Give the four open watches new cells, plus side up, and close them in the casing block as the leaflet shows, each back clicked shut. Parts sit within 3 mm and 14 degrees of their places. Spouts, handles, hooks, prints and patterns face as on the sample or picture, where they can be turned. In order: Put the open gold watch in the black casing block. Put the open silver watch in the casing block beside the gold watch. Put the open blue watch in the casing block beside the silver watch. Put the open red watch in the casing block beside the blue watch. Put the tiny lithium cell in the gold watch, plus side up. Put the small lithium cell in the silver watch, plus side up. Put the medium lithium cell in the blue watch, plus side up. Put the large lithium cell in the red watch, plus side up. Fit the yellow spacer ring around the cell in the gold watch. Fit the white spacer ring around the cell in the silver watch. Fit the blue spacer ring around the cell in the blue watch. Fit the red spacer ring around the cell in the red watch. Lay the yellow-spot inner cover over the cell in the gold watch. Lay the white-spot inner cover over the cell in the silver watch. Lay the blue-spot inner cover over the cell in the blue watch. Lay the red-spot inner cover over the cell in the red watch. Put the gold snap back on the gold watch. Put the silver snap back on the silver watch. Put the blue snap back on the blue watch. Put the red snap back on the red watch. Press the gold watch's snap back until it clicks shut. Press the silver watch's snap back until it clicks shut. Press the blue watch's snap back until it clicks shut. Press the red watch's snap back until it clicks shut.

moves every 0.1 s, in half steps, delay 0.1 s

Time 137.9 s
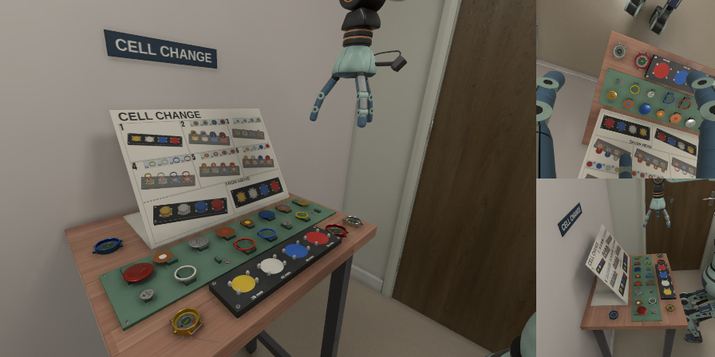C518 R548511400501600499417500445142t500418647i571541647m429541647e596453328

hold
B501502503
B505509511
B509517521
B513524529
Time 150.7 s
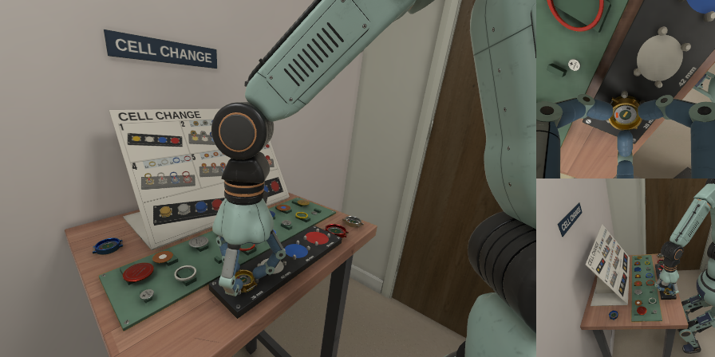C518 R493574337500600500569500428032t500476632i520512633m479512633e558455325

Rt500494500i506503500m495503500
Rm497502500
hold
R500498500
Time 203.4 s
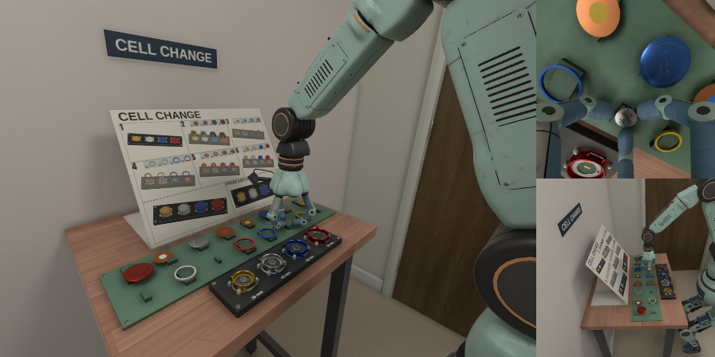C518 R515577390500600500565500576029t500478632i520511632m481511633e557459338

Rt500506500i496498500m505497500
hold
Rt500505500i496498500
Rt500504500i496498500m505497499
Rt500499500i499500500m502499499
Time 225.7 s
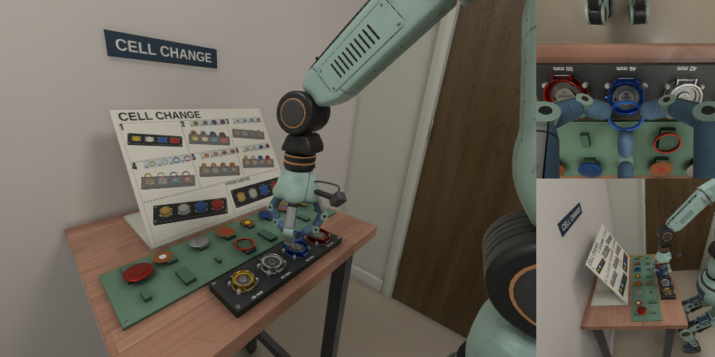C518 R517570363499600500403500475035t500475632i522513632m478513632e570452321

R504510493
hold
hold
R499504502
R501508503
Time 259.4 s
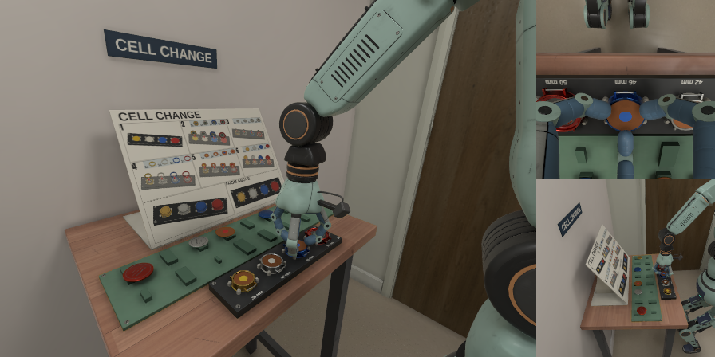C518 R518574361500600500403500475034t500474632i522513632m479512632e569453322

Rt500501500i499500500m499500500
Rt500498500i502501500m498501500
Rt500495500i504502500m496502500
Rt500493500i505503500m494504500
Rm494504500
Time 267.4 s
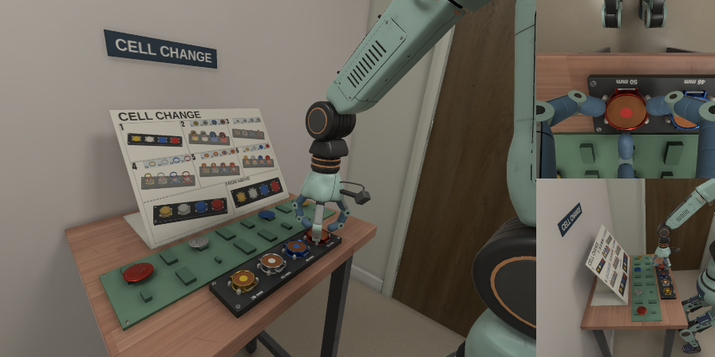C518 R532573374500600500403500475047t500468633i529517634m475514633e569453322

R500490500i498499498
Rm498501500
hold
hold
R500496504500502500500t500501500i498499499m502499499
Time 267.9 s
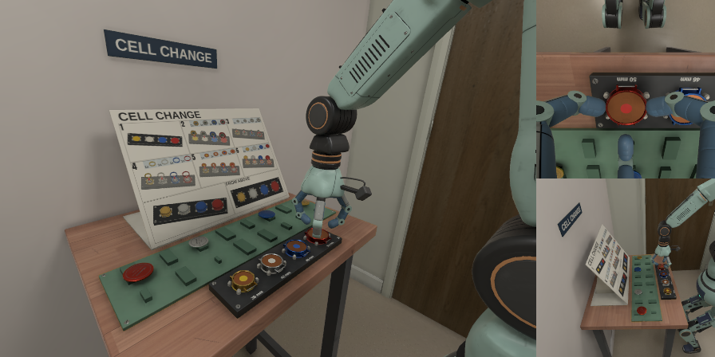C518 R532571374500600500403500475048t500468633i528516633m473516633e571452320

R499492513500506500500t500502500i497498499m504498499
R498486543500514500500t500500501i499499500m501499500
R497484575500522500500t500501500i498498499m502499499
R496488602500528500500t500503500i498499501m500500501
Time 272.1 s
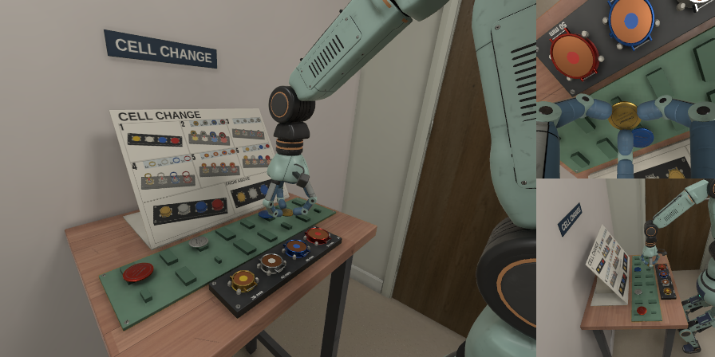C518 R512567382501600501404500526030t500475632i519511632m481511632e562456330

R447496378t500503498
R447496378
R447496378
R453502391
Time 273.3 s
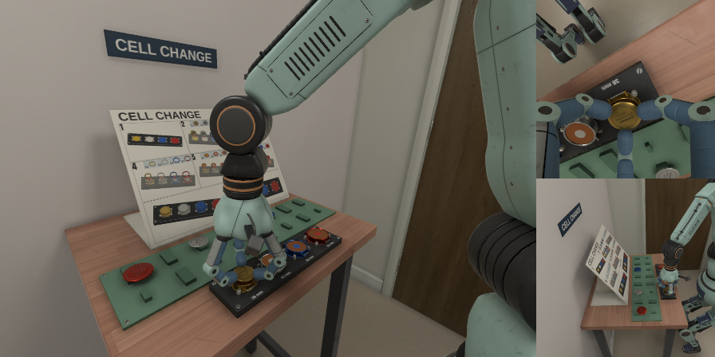C518 R493572336500600500404500526030t500475632i520511632m481511632e559455324

R497508501
R497508501
R500506500
hold
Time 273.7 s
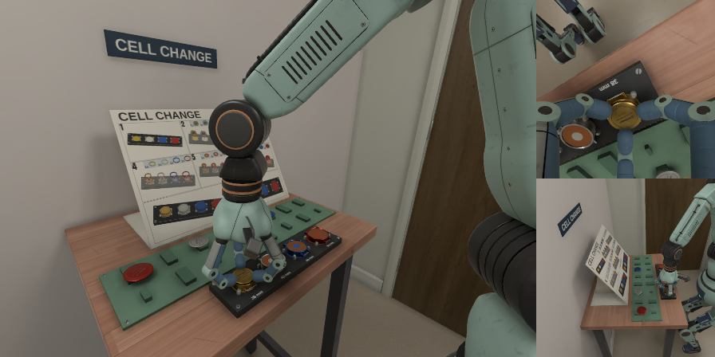C518 R492574337500600500404500526030t500475632i520511632m481511632e558455325

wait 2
Rt500502499i499498499m501499499
Rt500501500i499500500m501500500
Rt500498500i502501500m498501500
Rt500495500i504502500m496502500
Rt500493500i507504500m493504500
Rt500497500
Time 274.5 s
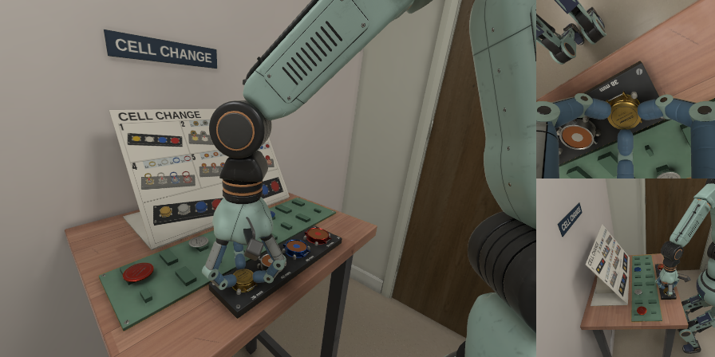C518 R492574337500600500404500526034t500473632i521511632m480511632e558455325

Ri503502500
Ri501501500
R499494502
R496482502499498502500
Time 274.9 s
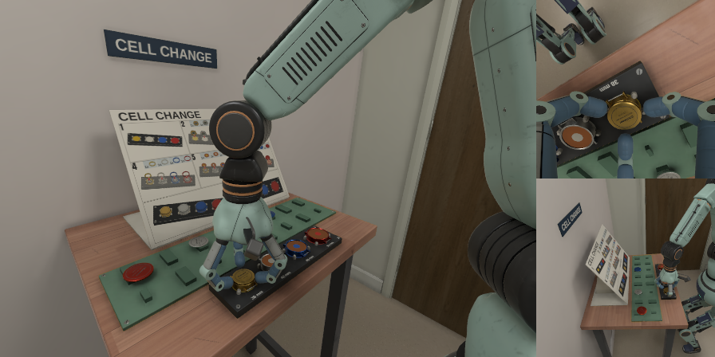C518 R492574337500600500404500526044t500470632i526515633m474515632e558455325

R486474515500492500500
R471476534500484500500
R451482555500476500500
R435490571500468500500
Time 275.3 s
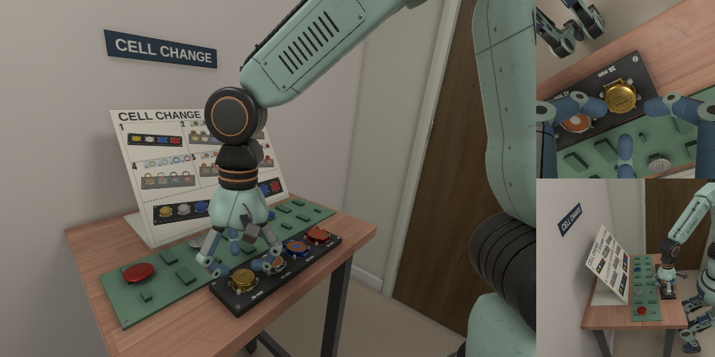C518 R489569340500600500402500520044t500470632i526515633m474515632e558455325

R427496580500464500500
R426498582502462501500
R433506574502466501500
R446520561502470501500
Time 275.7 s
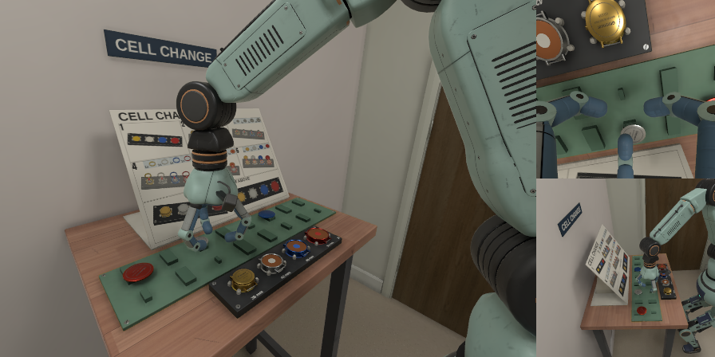C518 R474568357500600499400500495044t500470632i526515633m474515632e545461331

R463532543502476501500
R480534523502484501500
R492526509502490501500
hold
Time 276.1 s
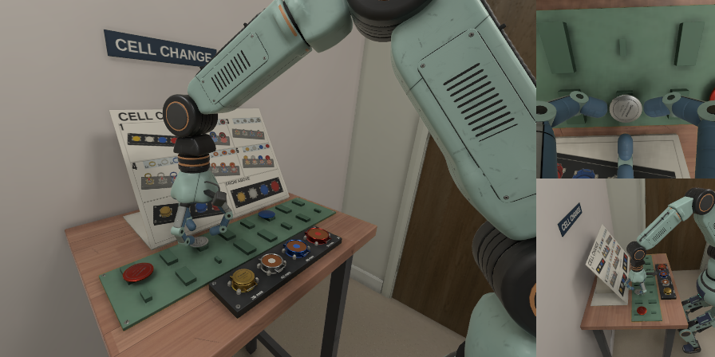C518 R466574366500600499403500477044t500470632i526515633m474515632e536468337

R500504500
hold
hold
R501504498
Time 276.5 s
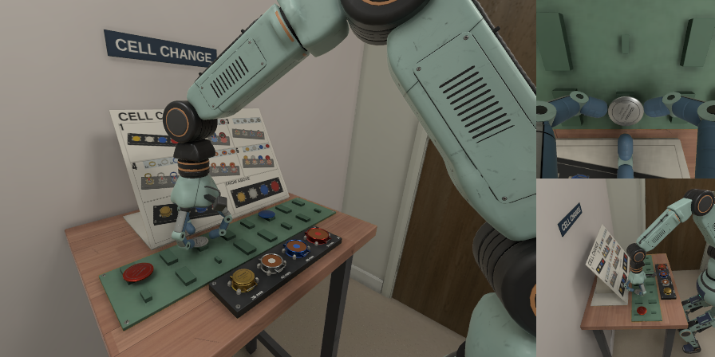C518 R465575367500600500403500475044t500470632i526515633m474515632e535469337

R501510498
R500510500
R499508502
hold
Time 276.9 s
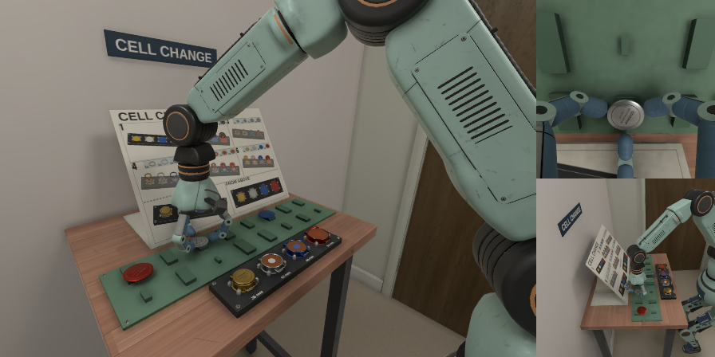C518 R465577366500600500403500475044t500470632i526515633m474515632e534469337

R500502500
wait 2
Rt500503500i496498500m504498500
hold
Rt500506500i496498500m504498500
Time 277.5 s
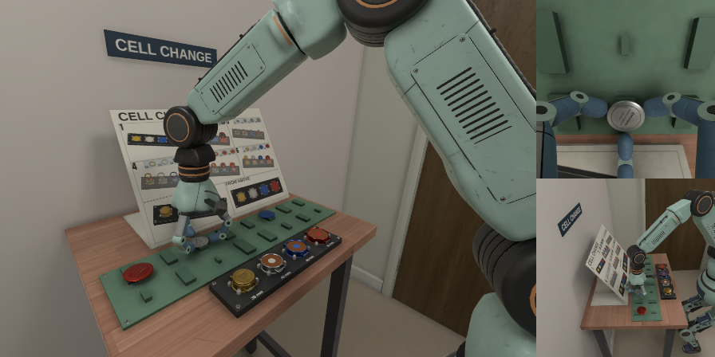C518 R465577366500600500403500475043t500470632i526514633m475514632e534469337

Ri496498500m504498500
Rt500501500i496498500m504498500
Ri498499499m501499500
Rt500502498i495497497m504498497
hold
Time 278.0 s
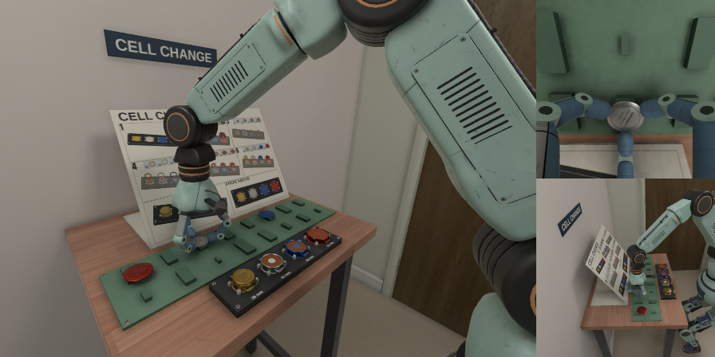C518 R465577366500600500403500475035t500474632i522512632m478512632e534469337

Ri496498498
R500496500m504498498
R500488500500502500500
R504474498500508500500
R513462494500518500500
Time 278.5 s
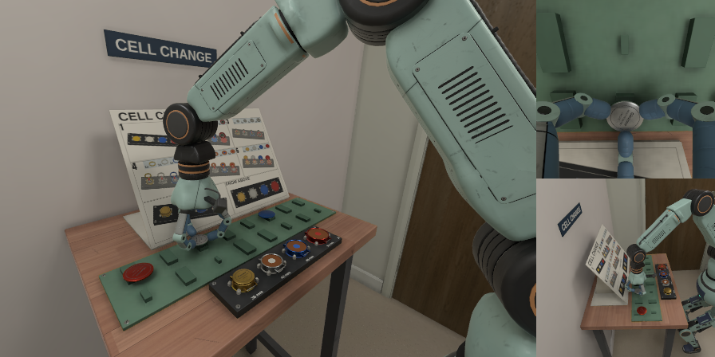C518 R465576366500600500403500476035t500474632i522512632m478512632e535469337

R538464483500534500500
R564472470500550500500
R585482462500562500500t500502499i497498498m503498498
R594490458498568499500m504497498
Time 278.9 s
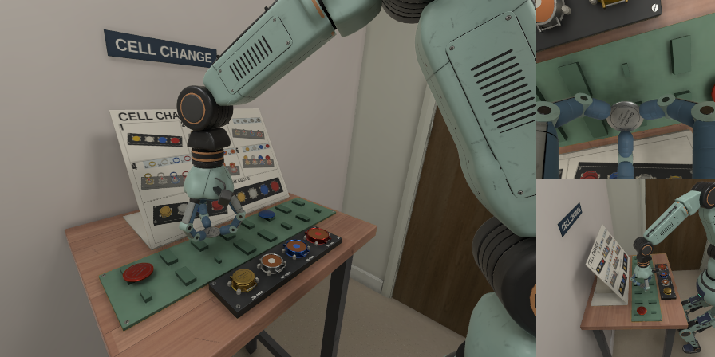C518 R476569362499600500400499506035t500474632i522512632m478512632e543463333

R597494457498570499500
R594498458498568499500t500503499
R585504462498562499500
R569512469498552499500
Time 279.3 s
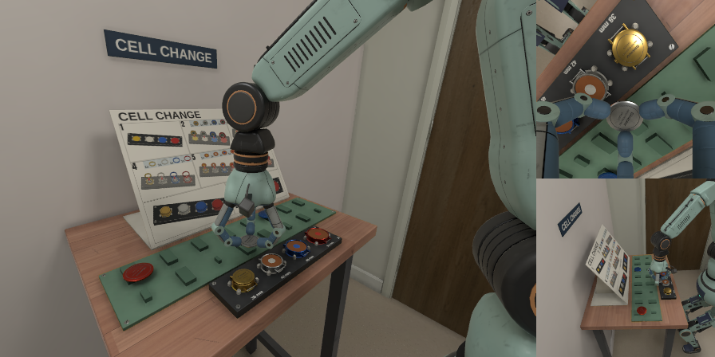C518 R496568353499600500416499554035t500473632i522512632m478512632e560455326

R546522481498540499500
R525526489498528499500
R509516496499514497500t500502499i498498499m503498499
Rm502498499
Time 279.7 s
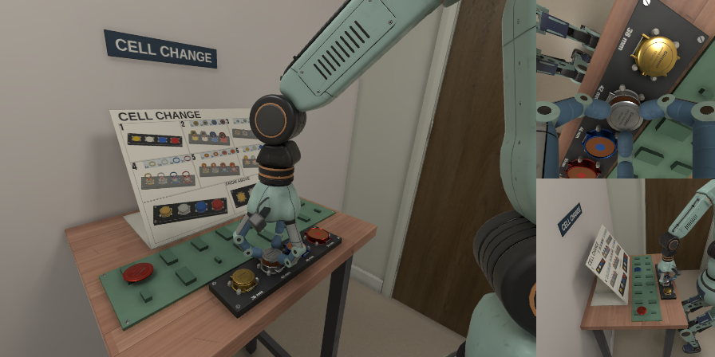C518 R505572349500600500433500574035t500474632i522512632m478512632e567453323

hold
R500500500
Ri499499499
R498504499
R498506499
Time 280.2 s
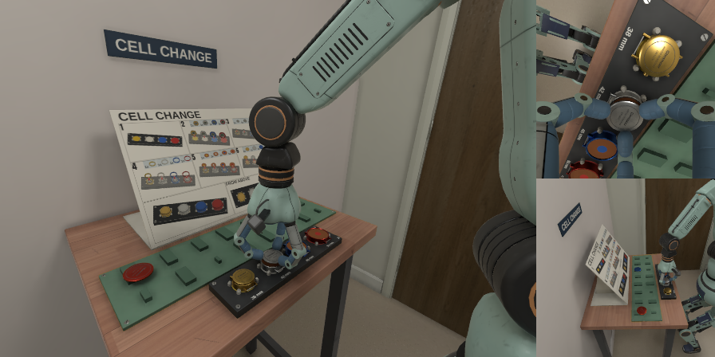C518 R505572349500600500434500575035t500473632i522512632m478512632e566453323

R497508501
R499506502
hold
hold
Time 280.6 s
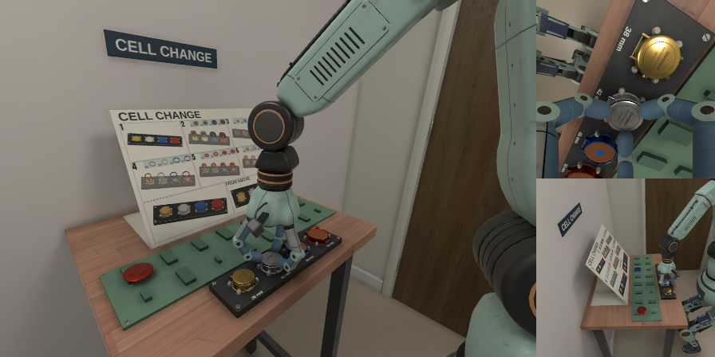C518 R505574349500600500434500575035t500473632i522512632m478512632e565454324

hold
Rt500501500i499499500m501499500
Rt500499500i500499500m501500500
Rt500498500i502501500m498501500
Rt500495500i504503500m496502500
Rt500495500i505504500m494503500
Rt500497500
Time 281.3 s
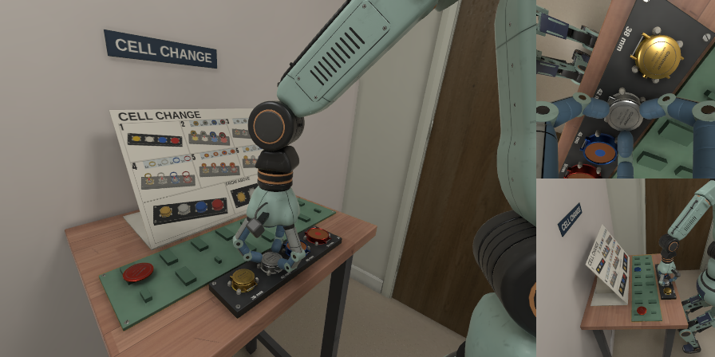C518 R505574349500600500434500575039t500471632i523513632m477513632e565454324

Rm497502500
hold
R500494500500498500500
R500482504500496500500
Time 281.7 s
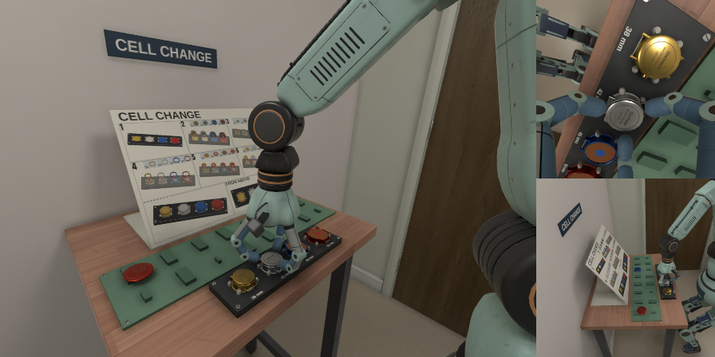C518 R505574349500600500433500575047t500468632i527516632m472515632e565454324

R499474521500486500500
R499476546500474500500
R497482572500460500500
R494490596502448501500
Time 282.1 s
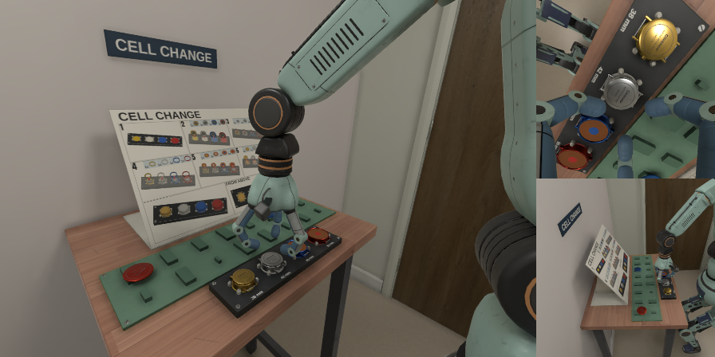C518 R505569356500600500423500564047t500468632i527516632m472516632e567453323

R493494610502442501500
R493496614501438498500
R493498619503436499500
R494500617503438499500
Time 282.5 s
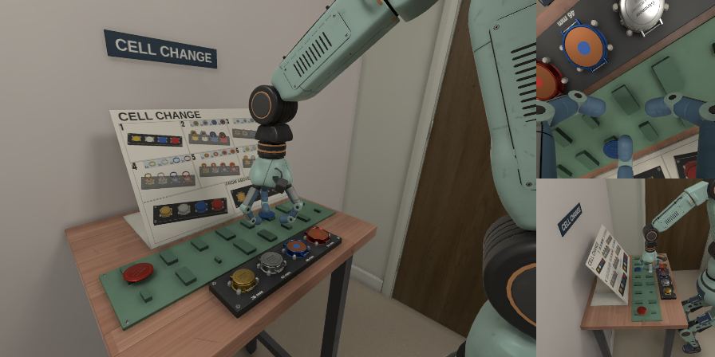C518 R503567379500600499403500525047t500468632i527516632m472516632e559456330

R495508604503442499500
R495522583503450499500
R497534556503462499500
R499536530502472501500
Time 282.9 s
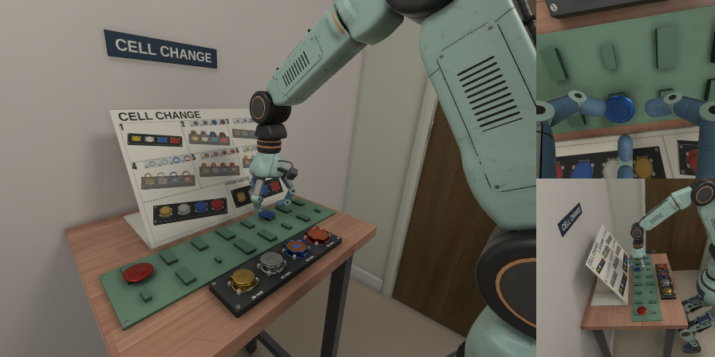C518 R502570400500600499401500486047t500468632i527516632m472516632e552462342

R498526511502484501500
R499512502
R500504500500498500500
hold
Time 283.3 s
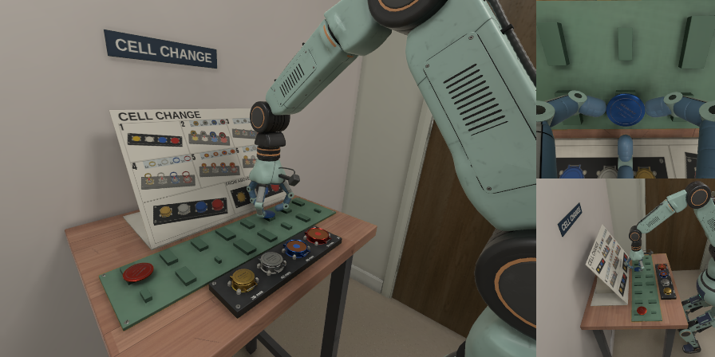C518 R502575402500600500403500475047t500468632i527516632m472516632e549465346

hold
hold
R498504499
R500510500
R500512500
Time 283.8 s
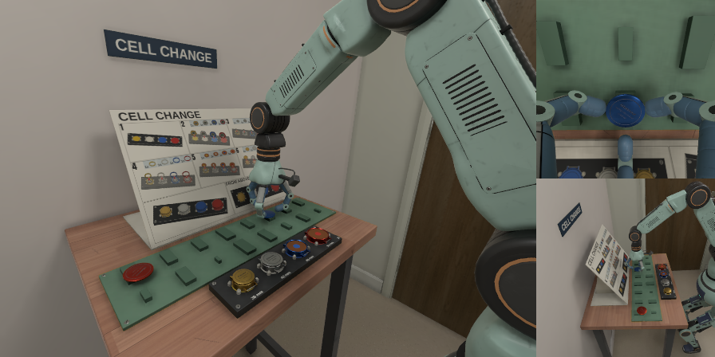C518 R502576402500600499403500475047t500468632i527516632m472516632e549465346

R500510500
hold
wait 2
Rt500504500i496498500m504498500
hold
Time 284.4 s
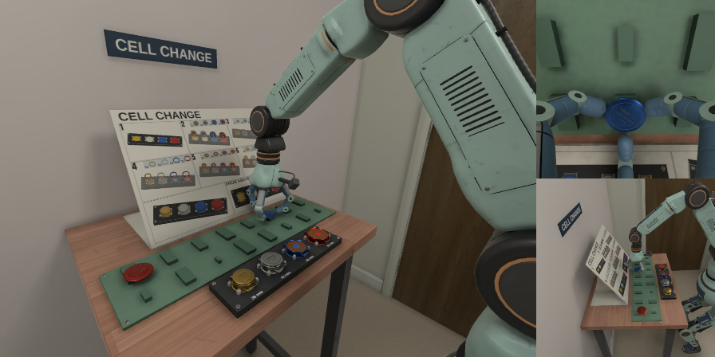C518 R502577402500600499403500475047t500468632i527516632m472516632e548466347

Ri496498500m504498500
Ri501500500m504498500
Ri501500500m504498500
Rm504498500
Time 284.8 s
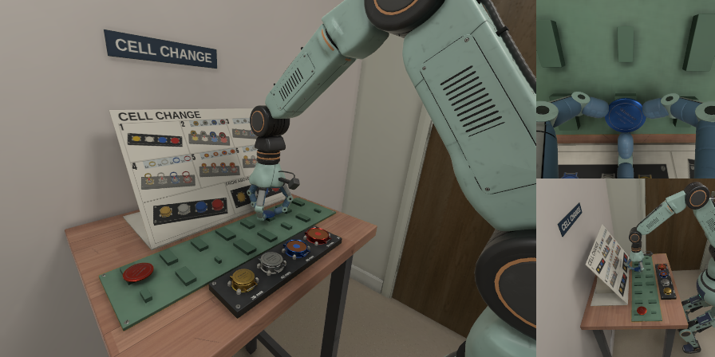C518 R502577402500600499403500475040t500471633i524515633m477513632e548466347

Rt500502499i498499499m501499499
Rt500504499i495497498m503498498
R500498500t500503499i496498499m502498498
R500494500t500503499i497498499
R501482498500510500500m503498499
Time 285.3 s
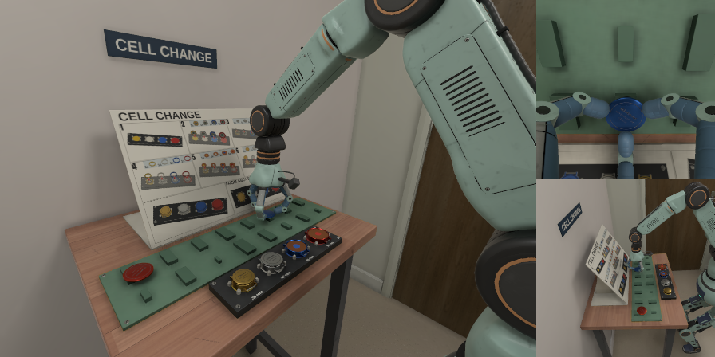C518 R502577402500600499403500475038t500472633i524515632m478513632e548466347

R502466492500526500500m503499499
R507462481500546500500
R512470468500566500500
R518480457500574500500t500503499i496497498
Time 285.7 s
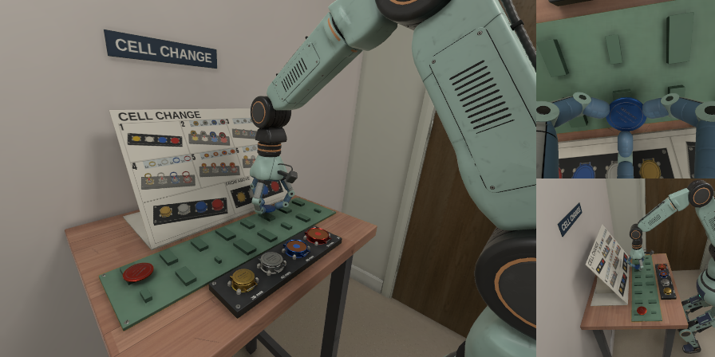C518 R503571400500600500400500494038t500472632i525515633m478512632e551463343

R519488453500578500500m504498498
R520494451500578500500
R520496451498578499500
R521498449497580501500
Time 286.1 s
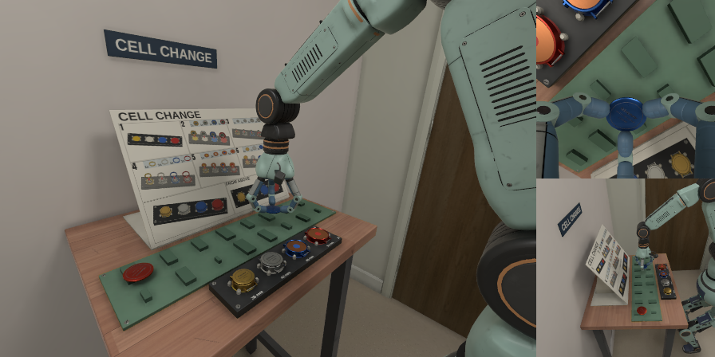C518 R507568390500600501413500549038t500472633i525515633m478512632e556459336

R521498449499578502500
R521498449499578502500
R518496450498578499500
R520498451498578499500
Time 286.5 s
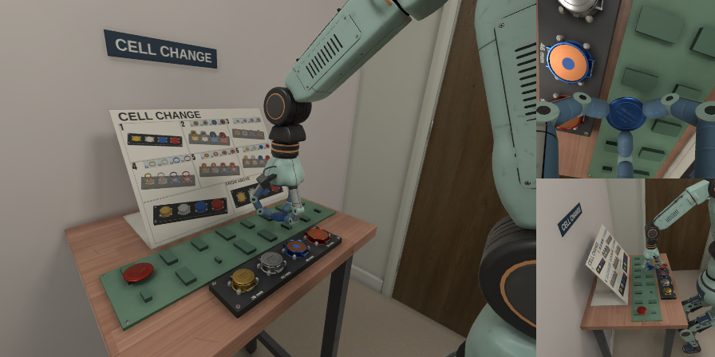C518 R511568379500600501455499589038t500472633i525515633m478512632e562455329

R521498449497580501500
R520502451499578502500
R518508450500580500500
R515516458498574499500
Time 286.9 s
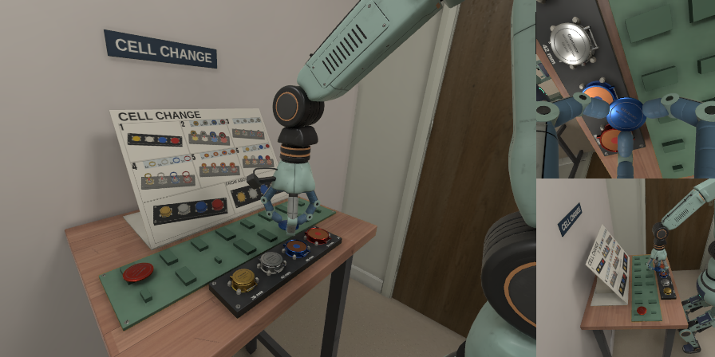C518 R515568369500600500512500599038t500472633i525515633m478512632e569453323

R511524469497566501500
R507524483499548502500
R504512493500524500500
hold
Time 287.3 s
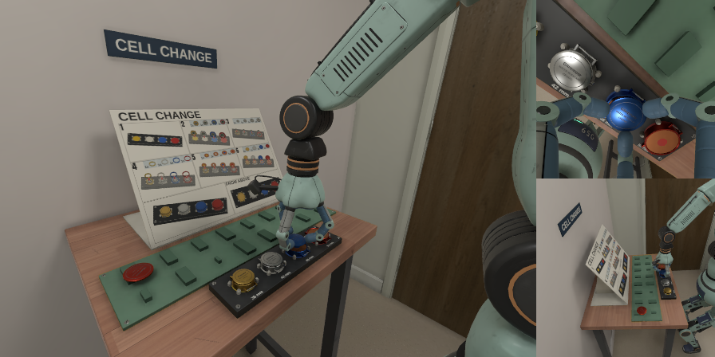C518 R518572362500600500557500582038t500472633i525515633m478512632e570452321

R500500500
hold
R500502500
R501504498
R504506498
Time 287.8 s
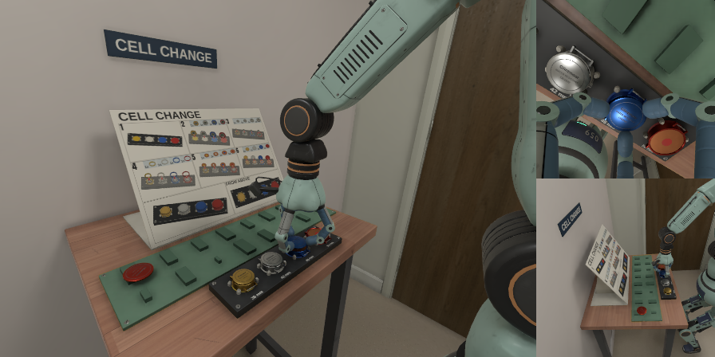C518 R518573361500600500559500581038t500472633i525515633m478512632e570452321

R503506499
R500504500
hold
hold
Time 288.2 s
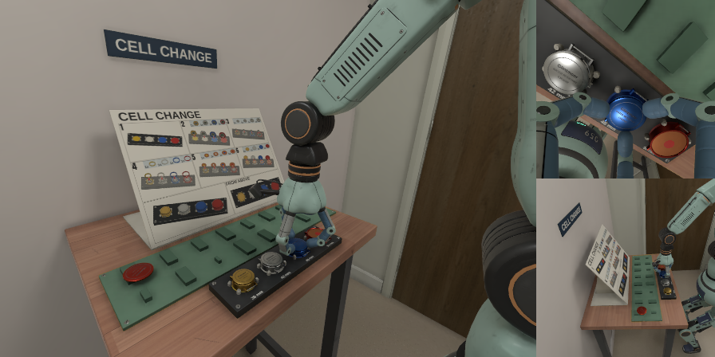C518 R519574361500600500559500581038t500472633i525515633m478512632e570453322

Ri497497499m503499499
Rt500501500i499499500m501500500
Rt500499500i501501500m499501500
Rt500496500i503502500m497502500
Rt500495500i504502501m496502500
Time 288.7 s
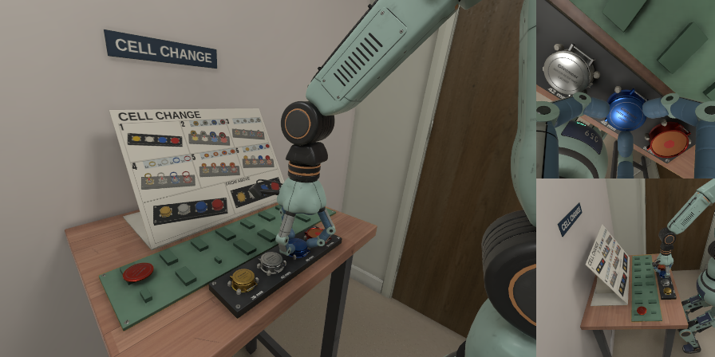C518 R519574361500600500559500581039t500472633i525515633m478513632e570452322

Rt500497500m496502500
R500498500i501500500m497502500
R496486500
R486474496
